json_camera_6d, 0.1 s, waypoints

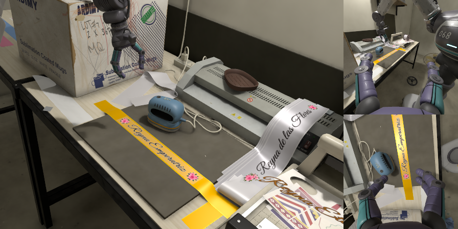R -98 -111 750, 21 87 44, -80 41 -44, 45, tips 0 -27 96, 8 29 98, -8 29 98. L -548 -219 666, 94 30 -15, -30 52 -80, 83, tips 0 50 96, 8 -49 97, -8 -49 97. Camera 534, 10 -83 -55
{"right": {"position": [-0.098, -0.111, 0.750], "rotation": [0.567, 0.259, -0.782, -0.796, 0.414, -0.441], "gripper": 0.045, "thumb": [0.000, -0.027, 0.096], "index": [0.008, 0.029, 0.098], "middle": [-0.008, 0.029, 0.098]}, "left": {"position": [-0.548, -0.219, 0.666], "rotation": [0.161, -0.802, -0.575, -0.296, 0.516, -0.803], "gripper": 0.083, "thumb": [0.000, 0.050, 0.096], "index": [0.008, -0.049, 0.097], "middle": [-0.008, -0.049, 0.097]}}

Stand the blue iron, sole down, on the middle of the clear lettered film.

{"right": {"position": [-0.047, -0.112, 0.794], "rotation": [0.724, 0.072, -0.687, -0.600, 0.556, -0.574], "gripper": 0.063, "thumb": [0.000, -0.038, 0.095], "index": [0.008, 0.037, 0.096], "middle": [-0.008, 0.037, 0.096]}, "left": {"position": [-0.548, -0.219, 0.665], "rotation": [0.161, -0.802, -0.575, -0.297, 0.517, -0.803], "gripper": 0.083, "thumb": [0.000, 0.050, 0.096], "index": [0.008, -0.049, 0.097], "middle": [-0.008, -0.049, 0.097]}}
